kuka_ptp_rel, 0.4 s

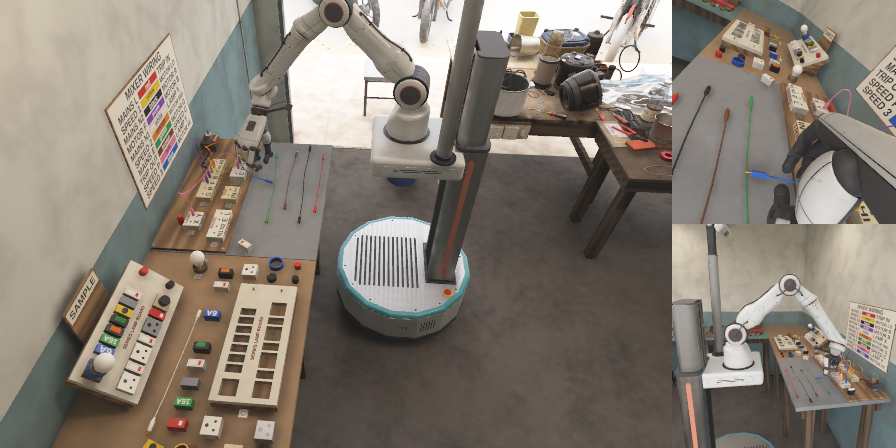R joints 7 41 102 -110 -56 82, 598 77 57, -13 6 -99, 41 91 0, 8, tips 24 46 154, 25 87 157, 9 62 105, -14 57 93, -30 56 84. Torso joints 584. Base. Camera 202 1439 1132, 6 -70 -71, -100 -8 0

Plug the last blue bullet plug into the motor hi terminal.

PTP_REL {A1 -1.79, A2 3.50, A3 -1.82, A4 -0.50, A5 -1.24, A6 -3.12}
GRIP(7.2)
